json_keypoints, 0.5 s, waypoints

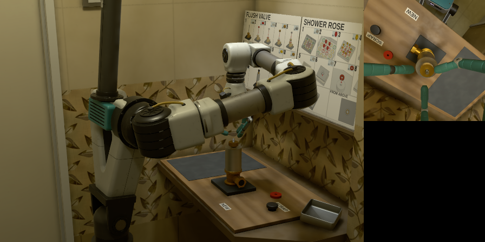R 482 51 183, -1 0 -100, 7 100 -1, 42, tips 0 -27 168, 23 13 167, -23 14 167. Camera -502 -1278 727, 49 83 -27, 86 -51 -2
{"arm": {"points": [482.4, 52.0, 302.8, 479.6, 20.7, 183.0, 483.8, 82.1, 182.6], "thumb": [0.0, -27.4, 167.6], "index": [23.5, 13.4, 167.4], "middle": [-23.3, 13.9, 167.3]}}

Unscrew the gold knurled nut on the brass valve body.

{"arm": {"points": [482.2, 58.2, 266.7, 479.6, 27.6, 146.7, 483.9, 88.9, 146.7], "thumb": [0.0, -27.2, 167.8], "index": [23.7, 13.4, 167.5], "middle": [-23.5, 14.1, 167.4]}}
